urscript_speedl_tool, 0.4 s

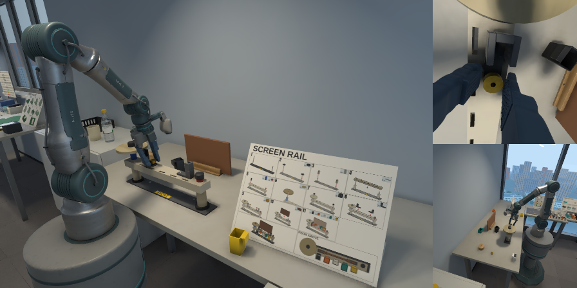R -290 448 1112, 14 98 13, 73 -19 66, 32. Base. Camera 588, -2 34 94, 100 7 0

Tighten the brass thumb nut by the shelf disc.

speedl(in_tool([0.026, -0.011, -0.003, 0.01, 0.34, -1.81]), a=5)
rq_move(163)
set_base([0.000, 0.000, 0.000])
